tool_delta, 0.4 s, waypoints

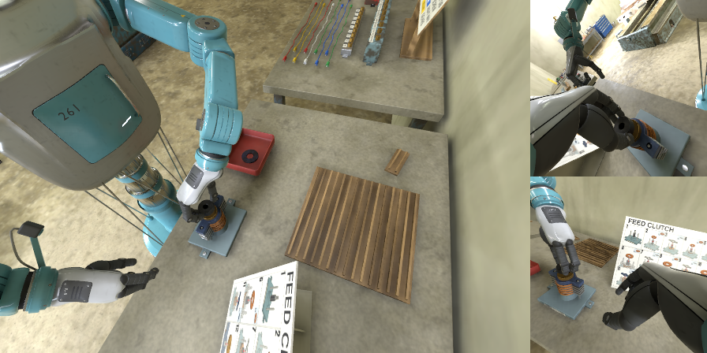R -296 485 115, 19 86 47, 94 -2 -35, 25, tips 15 19 124, 15 75 125, 6 43 74. L -190 503 258, 1 100 0, 67 0 74, 33, tips 16 -22 125, 21 -70 126, 3 -70 126. Base. Camera 638, -7 83 55, 100 9 0

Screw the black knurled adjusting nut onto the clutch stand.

R500500500t500500500i500501500m500500500 L499498501500500500520t499511500i500489500m500488500 B500500500
